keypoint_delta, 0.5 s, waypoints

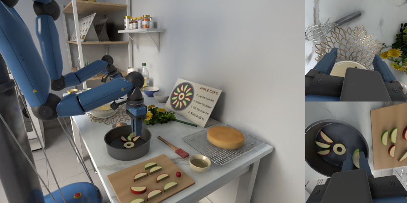R -69 384 687, 0 100 0, 52 0 -85, 19. L -217 346 1209, 31 92 23, 61 0 -79, 94. Base. Camera 502, 0 34 94, 100 0 0

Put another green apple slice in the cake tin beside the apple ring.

R516531593501500497496500505 L500500500
